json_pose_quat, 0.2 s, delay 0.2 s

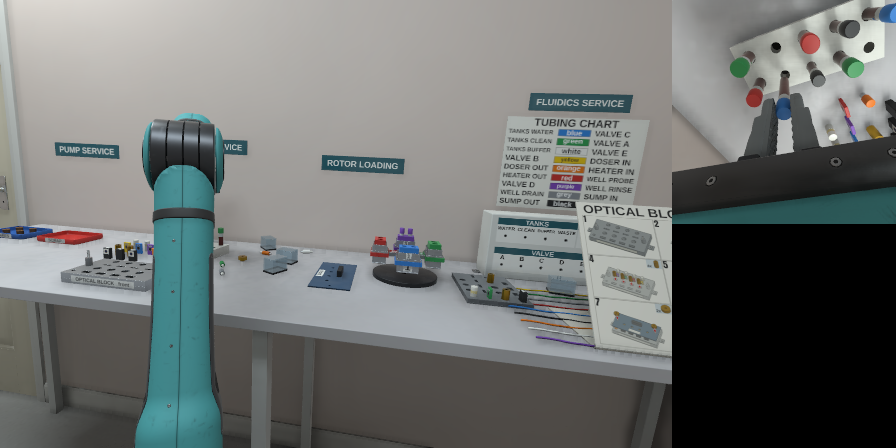R 813 145 133, 0 0 -100, -86 50 0, 14. Base. Camera -320 -126 312, 97 -15 -17, -14 -99 5
{"arm": {"position": [0.813, 0.145, 0.133], "rotation": [0.000, 0.499, -0.867, 0.001], "gripper": 0.014}, "base": [0.000, 0.000, 0.000]}

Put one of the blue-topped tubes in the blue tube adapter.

{"arm": {"position": [0.783, 0.085, 0.199], "rotation": [0.001, 0.506, -0.862, 0.001], "gripper": 0.011}}
